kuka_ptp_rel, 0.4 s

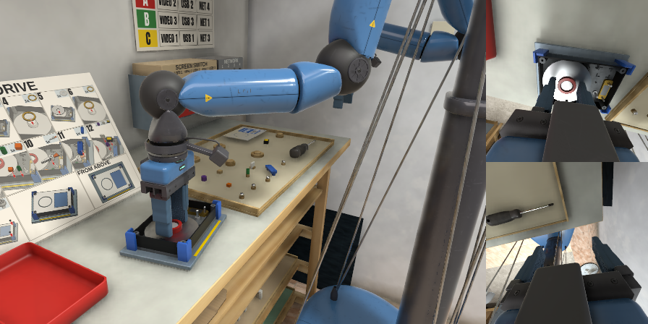R joints 4 -35 137 0 -102 -1, 220 -226 152, 0 0 -100, -6 -100 0, 94. L joints 49 4 86 0 -90 -39, 331 500 43, 0 1 -100, 16 -99 0, 43. Torso joints 845. Base. Camera -31 899 360, 45 -82 -36, -87 -49 2

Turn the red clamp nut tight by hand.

L: PTP_REL {A1 -0.18, A2 0.18, A3 -0.30, A4 -0.01, A5 0.03, A6 49.06}
